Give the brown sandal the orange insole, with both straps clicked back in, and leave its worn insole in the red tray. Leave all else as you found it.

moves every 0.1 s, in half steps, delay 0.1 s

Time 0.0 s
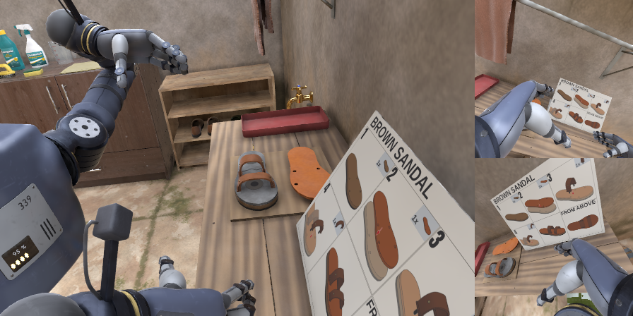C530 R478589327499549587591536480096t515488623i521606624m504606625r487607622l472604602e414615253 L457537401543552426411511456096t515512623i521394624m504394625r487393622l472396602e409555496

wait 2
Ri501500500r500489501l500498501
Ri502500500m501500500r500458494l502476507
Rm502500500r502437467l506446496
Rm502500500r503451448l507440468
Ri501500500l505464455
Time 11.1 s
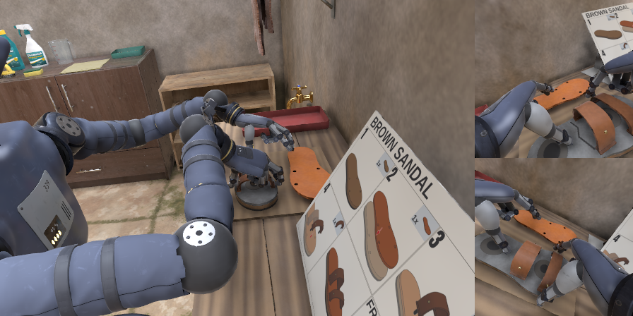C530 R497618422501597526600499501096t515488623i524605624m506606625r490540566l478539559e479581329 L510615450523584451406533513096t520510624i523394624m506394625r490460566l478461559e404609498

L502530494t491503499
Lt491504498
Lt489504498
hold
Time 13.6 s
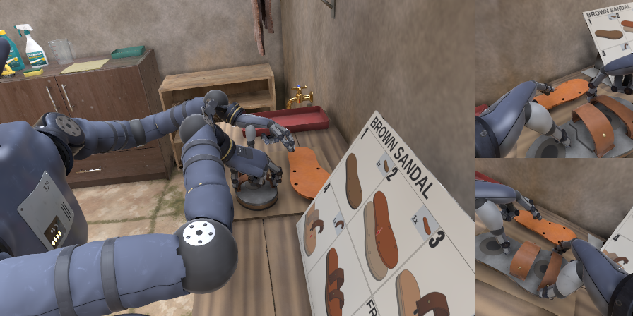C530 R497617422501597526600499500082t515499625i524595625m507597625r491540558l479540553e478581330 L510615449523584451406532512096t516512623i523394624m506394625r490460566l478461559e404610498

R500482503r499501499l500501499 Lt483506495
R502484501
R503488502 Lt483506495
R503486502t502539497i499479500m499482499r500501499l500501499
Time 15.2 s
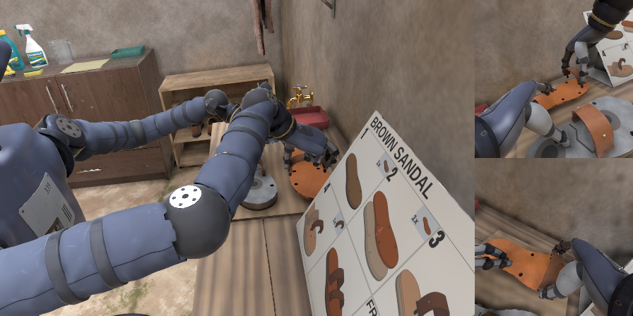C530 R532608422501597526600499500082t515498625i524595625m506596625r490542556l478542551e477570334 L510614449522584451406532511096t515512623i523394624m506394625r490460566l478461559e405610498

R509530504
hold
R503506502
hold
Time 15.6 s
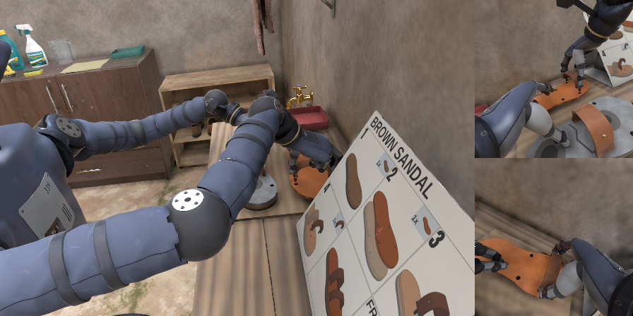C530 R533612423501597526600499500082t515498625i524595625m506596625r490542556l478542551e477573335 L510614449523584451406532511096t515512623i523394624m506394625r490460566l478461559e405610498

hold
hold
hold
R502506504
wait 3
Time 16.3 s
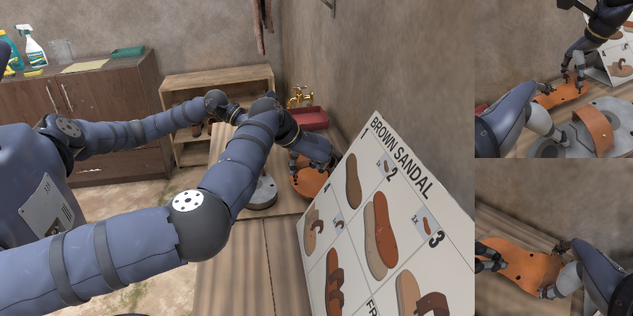C530 R533612423501596526600499500082t515498625i524595625m506596625r490542556l478542551e477573335 L510614449523584451406532511096t515512623i523394624m506394625r490460566l478461559e405610498

R503506502501498498500
R504510501
R506514499501498498500
R504514501500498500500
R502512504
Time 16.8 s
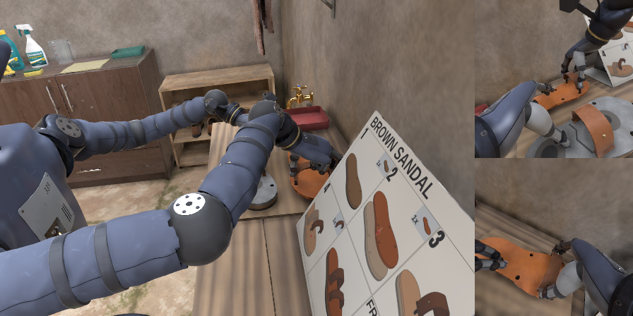C530 R534614422502596527600497501082t515498625i524595625m506596625r490542556l478542551e478574334 L510614449523584451406532511096t515512623i523394624m506394625r490460566l478461559e405610498

R502508507
R503506510
R504508508
R502512507
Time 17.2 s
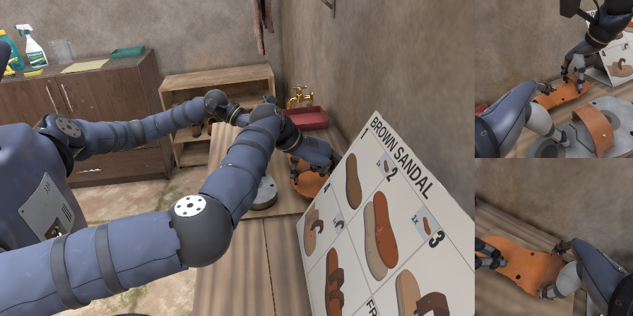C530 R534615423502596527600498502082t515498625i524595625m506596625r490542556l478542551e478574334 L510614449523584451406532511096t515512623i523394624m506394625r490460566l478461559e405610498

R502514504
R502516501
R502516501
R503512502
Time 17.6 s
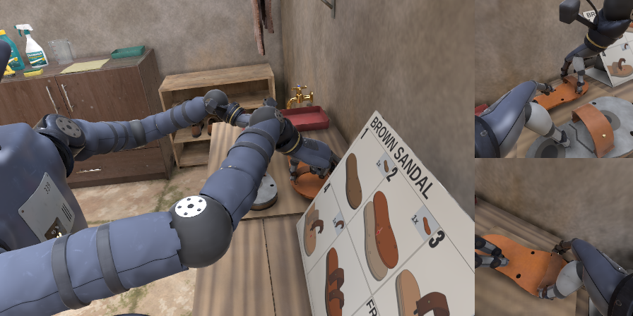C530 R534617423502596527600497502082t515498625i524595625m506596625r490542556l478542551e477575335 L510614449523584451406532511096t515512623i523394624m506394625r490460566l478461559e405610498

hold
Lt483506495
hold
Rt501529500i499484501m500486500r500501500
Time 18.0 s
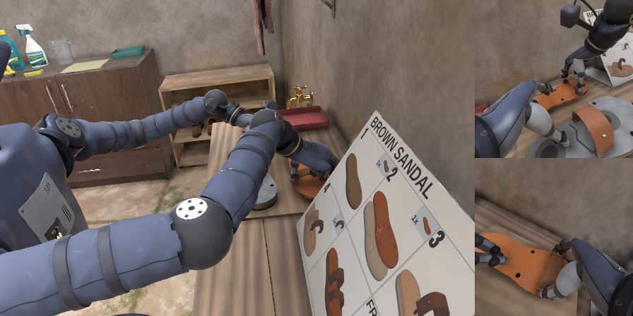C530 R534618423502596527600497502082t515498625i524595625m506596625r490542556l478542551e477576335 L510614449523584451406532511096t515512623i523394624m506394625r490460566l478461559e405610498

R502504504t500510501i500495501m500495500
R503506502t500499500i500501500m500501500r500499500
Rt500498500i500502500m500502500r500499500
Rt500498500i500503500m500503500
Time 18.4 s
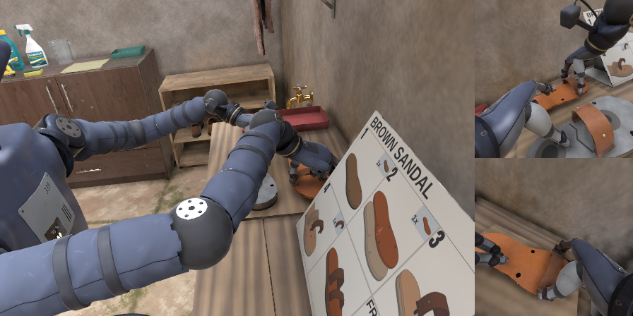C530 R534619423502596527600497502086t515496624i524596625m506597625r490542556l478542551e477576335 L510614449522584451406532512096t516512623i523394624m506394625r490460566l478461559e405610498

Rt500497500i500504500m500504500
R502500504t500494499i500507499m500507500r500500503l500498504
R502484504r500499503l500499503 Lt483507494
R500466503r500499507l501498505
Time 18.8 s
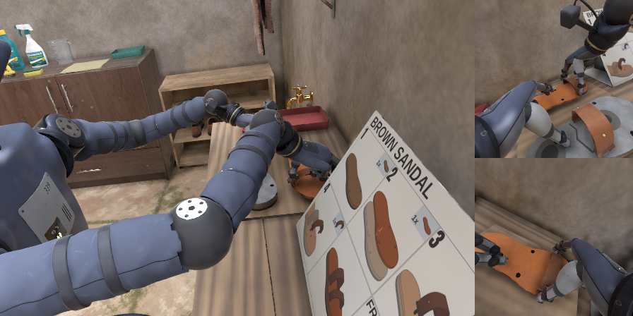C530 R534618423502596527600498502096t515490624i524603625m506603625r490541558l478541553e477576335 L510614449522584451406532512096t515512623i523394624m506394625r490460566l478461559e405610498

R493448502502500501500l500500503
R481440505l500500503
R450450512503500500500r500500502l500500502e501458488 Lt482506494
R423468519503502500500r500500502e499458484 Lt482506494
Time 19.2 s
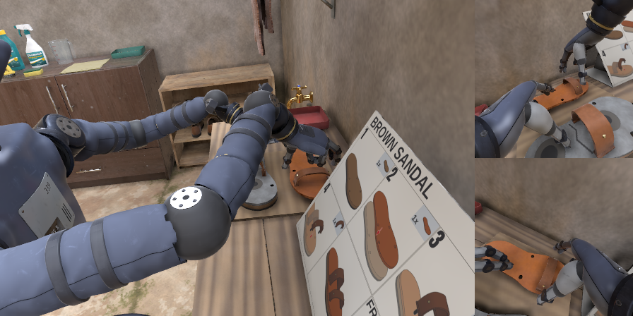C530 R530607424502596528600498502096t515489623i524605624m506605625r490540564l478540557e477571334 L510615449523584451406532511096t515512623i523394624m506394625r490460566l478461559e405610498

R408484525504502501500l500500501 Lt481506494
R406496534l500500501 Lt481506494
R410502542503500502500r500500501 Lt481506494
R415510549503500502500l501499501 Lt482506494
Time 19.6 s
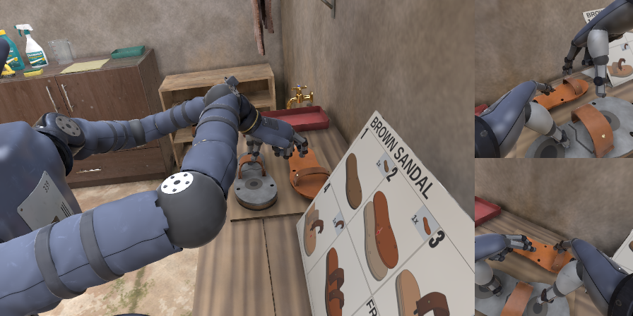C530 R511603429502595531600497501096t515489623i524605624m506605625r490540566l478540559e477564333 L510614448523584451406532511096t515512623i523394624m506394625r490460566l478461559e405610498

R430526545503500502500 Lt483506494
R448540536503500502500
R471552521 Lt484507494
R490554510 Lt486507495
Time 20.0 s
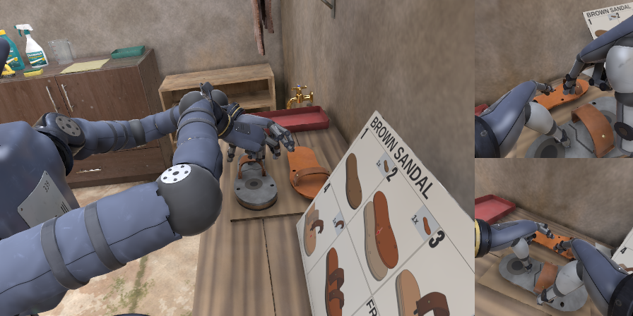C530 R497608437502594534600498500096t515489623i524605624m506605625r490540566l479539559e475565340 L510615449523584451406532511096t515512623i523394624m506394625r490460566l478461559e404610498

R502546504e503536500 Lt488506496
R503536502e503536500 Lt489506496
R503520502 Lt489506496
R502508501 Lt489506496
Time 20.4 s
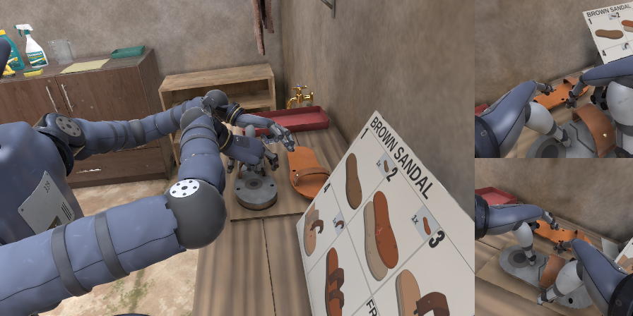C530 R496617438501594534600499500096t515489623i524605624m506605625r490540566l479539559e476572340 L510615449523584451406532512096t517512623i523394624m506394625r490460566l478461559e405610498

Lt490505496
Lt490505496
Lt490504497
Lt492504497
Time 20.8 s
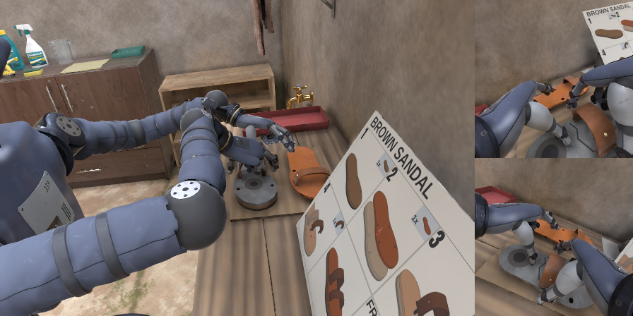C530 R496617438501594534600498500096t515489623i524605624m506605625r490540566l479539559e476573340 L510615449523584451406532512096t518511622i523394624m506394625r490460566l478461559e404610498

hold
R502500501 Lt492505497
hold
hold
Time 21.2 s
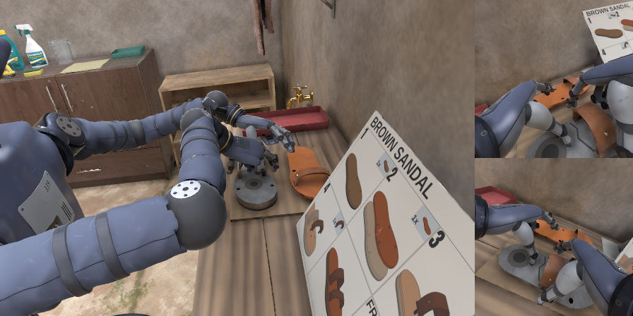C530 R496617438501594534600498500096t515489623i524605624m506605625r490540566l479539559e476573340 L510616449523584451406533512096t519511622i523394624m506394625r490460566l478461559e404610498

R502502501
hold
Rt500512501i500488501m500492500
Rt500516501i500485501m500488500
Rt500514500i500487500m500488500
Rt500511500i500488500m500488500
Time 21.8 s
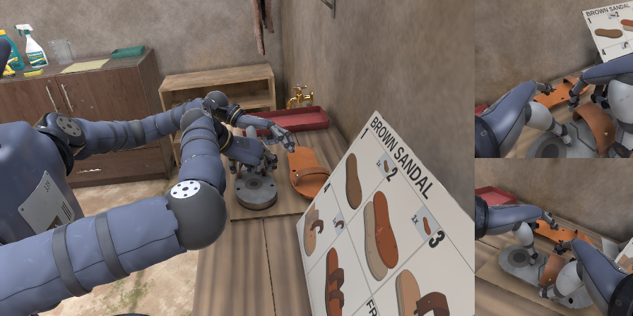C530 R496617438501594534600498500076t515502624i524591625m506595625r490540566l479539559e476573340 L510616449523584451406533512096t519511622i523394624m506394625r490460566l478461559e404610498

Rt500514500i500488500m500488500
Rt500503500i500488500m500488500
Ri500499500m500499500
Rt500516499i499494500m500496499r500500498l500500499
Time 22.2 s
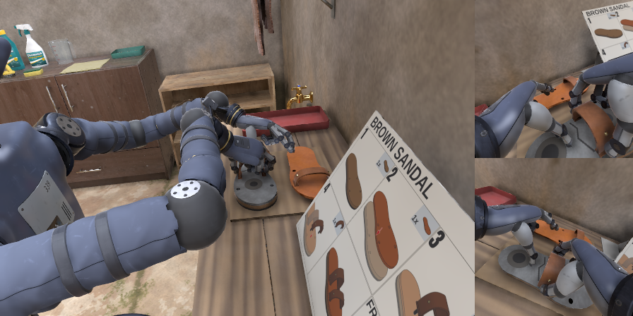C530 R496617437501594534600498500063t515506624i524584626m506585626r490540566l479539559e476573340 L510616449523584451406533512096t519511622i523394624m506394625r490460566l478461559e404610498

Rt501532496i498489499m500490498r500500497l500500497
Rt502540492i498482498m499483496
Ri499481498r500500497l501501497
Ri499480497m500482496r500500497
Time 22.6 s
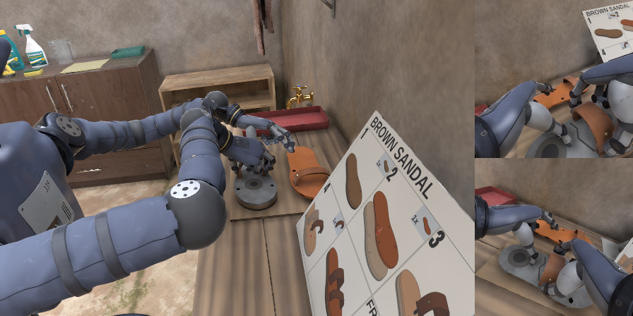C530 R496617438501594534600498500061t515509624i524585626m506585625r490540563l479539557e476573340 L510616449523584451406533512096t519511622i523394624m506394625r490460566l478461559e404610498

Rm500482496r500500497l501501498
Rr500500497l500500498
hold
R502500501r500501497l500500498 Lt490505498
R502496501
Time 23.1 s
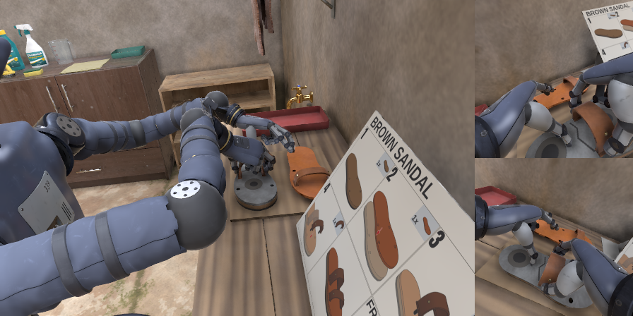C530 R496617438501594534600499500061t515509624i524584625m506585625r491540559l479540553e476573340 L510616449523584451406533512096t519511622i523394624m506394625r490460566l478461559e404610498

R502490501
R502486501t503538491r499501498l500501499
R502482501
R502488501
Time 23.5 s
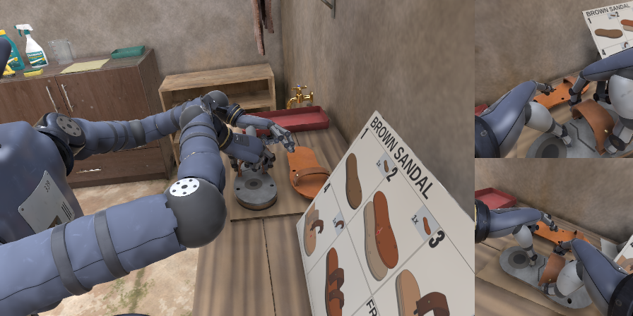C530 R496614437501594534600498500061t515509624i524584625m507585625r490542557l479541552e476572340 L510615449523584451406533512096t519511622i523394624m506394625r490460566l478461559e404610498

R503488502
R503484502
R502476501
R500464500
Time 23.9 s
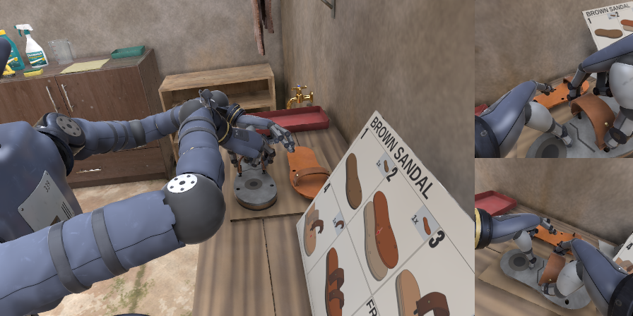C530 R496611438501594534600498500061t515509624i524585625m507585625r490542556l478541551e476570340 L510615449523584451406532512096t519511622i523394624m506394625r490460566l478461559e404610498

R497458485501500496500 L497512498501500496500
R490462457503500490500 L495488496
R481472430504500485500 L490474493507498500500t491505497
R473482409503500482500 L480472490514492508500t496503499
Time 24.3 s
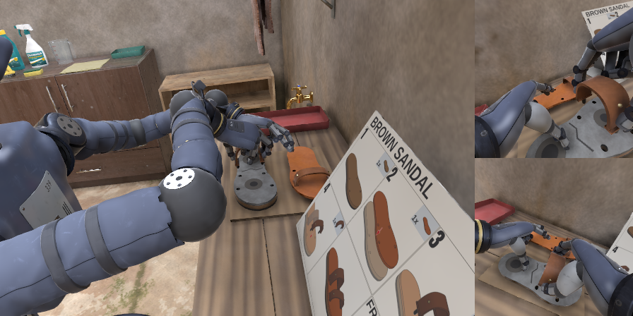C530 R495603432506593535600493500061t515509624i524585625m507585625r490542556l478541551e476565336 L509614449523585452406532512096t511514621i523394624m506394625r490460566l478461559e404609498

R471488400505498481500e513492410 L471486488519488515500t503499502
R471494400505498481500e509502412 L469502491521488519500t505498502
R473498407503500482500e505500418 L470512493523488520500t504497502
R476498416502500484500 L470514493523488520500t502498501
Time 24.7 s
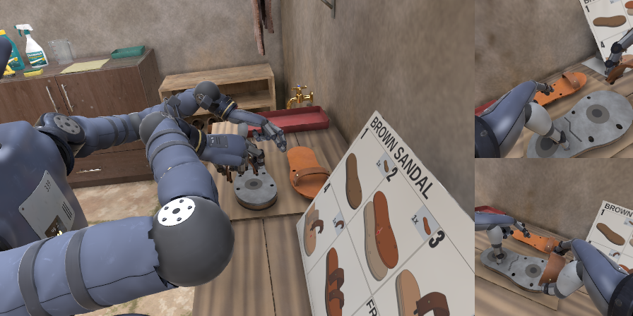C530 R489600411519590539598479500061t515509624i524585625m507585625r490542556l478541551e479563317 L503612447516593466402519508096t514514622i523394624m506394625r490460566l478461559e405604500

R477498427503498487500 L470514493523486520500
R482498438503498490500 L470514493523486520500
R488500456500500493500 L478510496518490516500
L488506499
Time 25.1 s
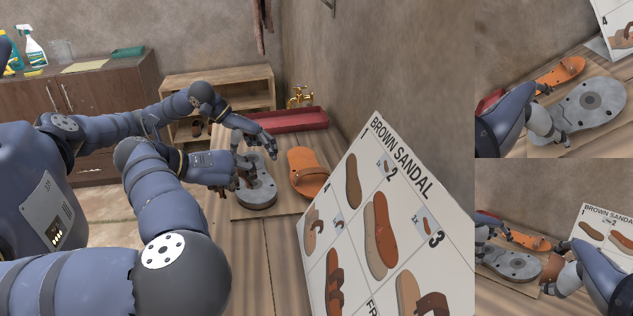C530 R485599397527587541595470500061t515509624i524585625m507585625r490542556l478541551e479562303 L497616446505598483400505500096t515512623i523394624m506394625r490460566l478461559e409602499

hold
hold
R500500500
L501498498
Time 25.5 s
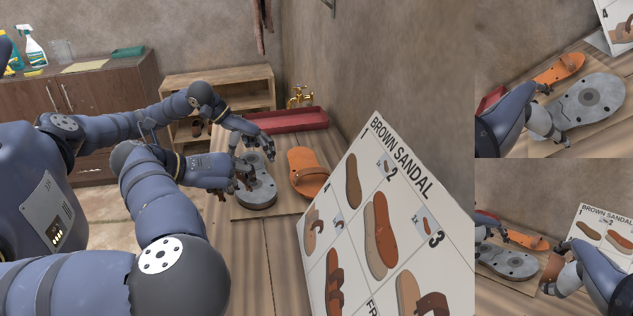C530 R485599396528587541595469500061t515509624i524585625m507585625r490542556l478541551e478562301 L496616447503599484400503499096t515512623i523394624m506394625r490460566l478461559e411602499

hold
R498498499t504538492i498480498r500501499l500501499
R498498496
hold
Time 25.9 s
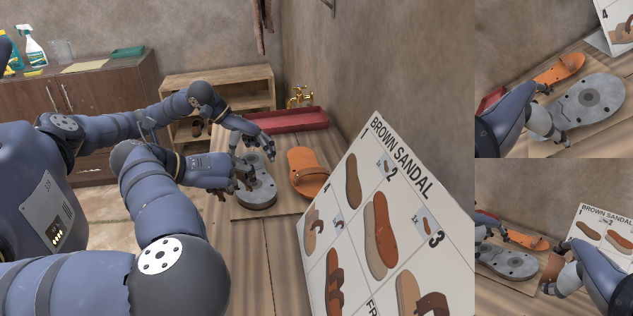C530 R485599395528587541595469500061t515509624i524585625m507585625r490542556l478542551e478562301 L496616447503599484400503500096t515512623i523394624m506394625r490460566l478461559e411602499

hold
hold
L501516498508500503500t500496501i500507501m500504500
L502528497515500507500t500495501i500508501m500505500
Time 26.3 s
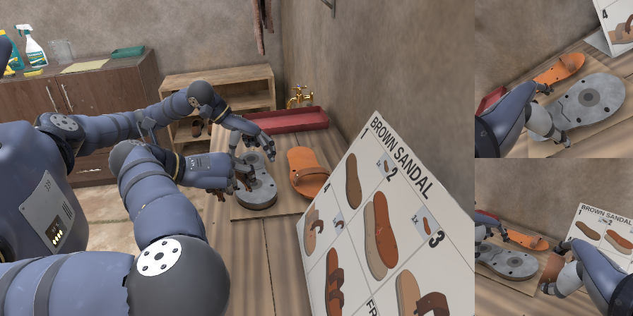C530 R485599395528587541595469500061t516509624i524585625m506585625r490543555l478542550e478562301 L496616447503599485400503500096t515512623i523395624m506394625r490460566l478461559e411602499

L502526497i500507501m500505500
L500518500t500494500i501505500m500505500
L497510500t500494500i500505500m500505500
Lt500494500i500504500m500505500
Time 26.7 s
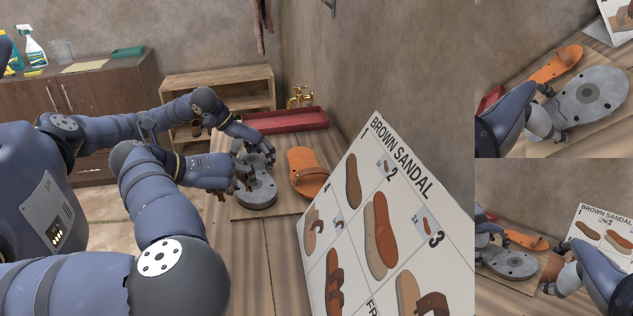C530 R485599395528587541595469500061t516509624i524585625m506585625r490543555l478542550e478562301 L496621446500600491400500500086t515504624i524405626m506401625r490460566l478461559e413603498

R500500500 L500500500502500501500t500494500i500504500m500505500
Lt500494500i500504500m500505500
Lt500494500i500504500m500505500
Lt500499500i500499500m501505500
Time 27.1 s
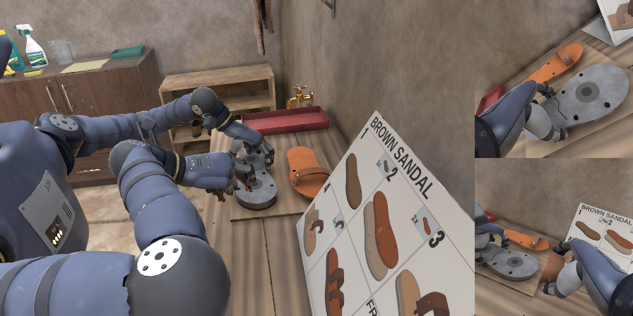C530 R485599395528587541595469500061t516509624i524585625m506585625r490543555l478542550e478562301 L496621447499600492400499500075t515498624i524409625m506408625r490460566l478461559e413603497

Lt500498500i500501500m501500500
Lt501489501i500505501m500503500r500500499
Lt501479500i499510500m500508499r500500497l501499498
Lt501473499i499513500m499512499l501499497
Lr500500497
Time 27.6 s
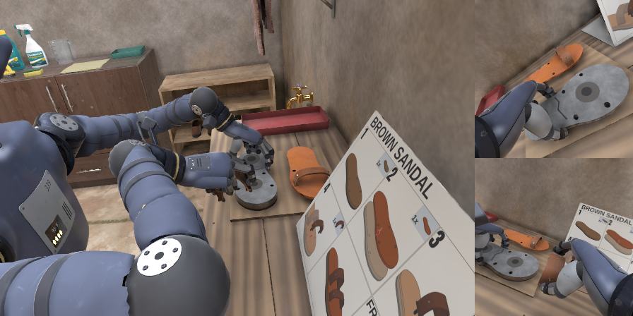C530 R485599395528587541595469500061t516509624i524585625m506585625r490543555l478542550e478562301 L496621447499600492400499500072t515496624i524409625m506409625r490460564l479461558e413603497

Li499513500r500500497l501500498
L500496500r500500497l500500498
L500482500r500500497l500500498
L502466501500498500500
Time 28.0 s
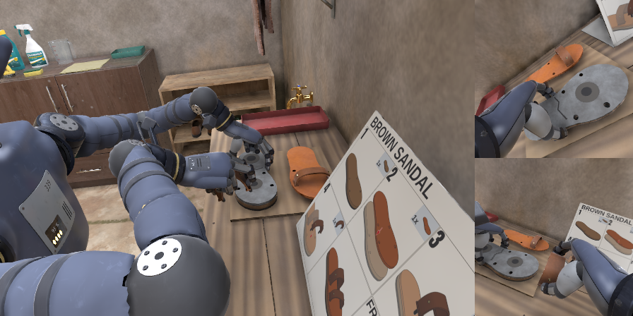C530 R485599395528587541595469500061t516509624i524585625m506585625r490543555l478542550e478562301 L496621447499600492400499500072t515496625i523409625m506409625r490460560l479460555e413603497

L505454514500490500500i500513500r500499497l500499498
L508452529500482500500
L514464548500472500500
L518482562500464500500r499499499l500499498
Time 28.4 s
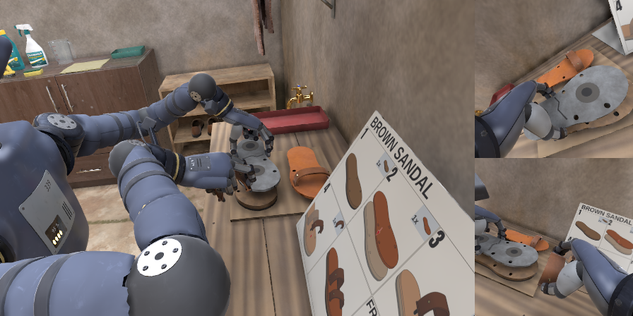C530 R485599395528587541595469500061t516509624i524585625m506585625r490543555l478542550e478562301 L497612451500600492400499490072t515496625i524409625m506409625r490459558l479459553e416600497

L521494569500460500500
L521498569500462500500
L521500569500462500500t502475498r500499499
Rt502538492r500501500 L522500570500460500500
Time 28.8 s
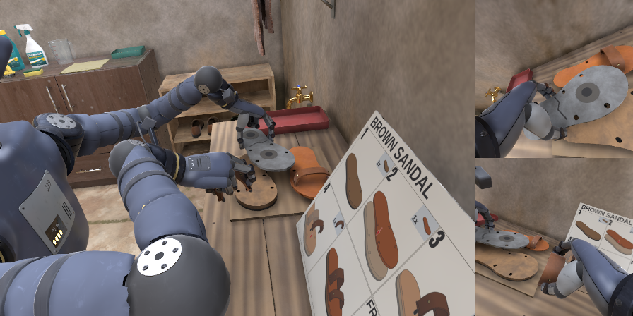C530 R485599395528587541595469500061t516509624i524585625m506585625r490543555l478542550e478562301 L502610465502600492407499463072t515496625i524409625m506409625r490458557l478459551e416598498

L521500569500460500500
L521500569501462498500
L519500570503462500500
L521498569502462501500
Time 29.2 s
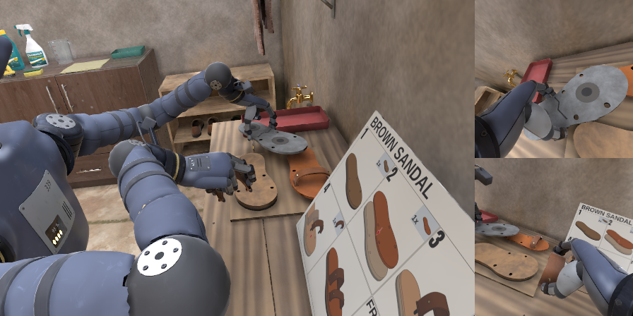C530 R485599395528587541595469500061t515509624i524585625m506585625r490543555l478542550e478562301 L506611480505600492422499438072t515496624i524409625m506409625r490458556l478459551e417598497

L521498569500460500500
L521500569501460498500
L521500569503462500500e524488491
L521500569502462501500e528486489
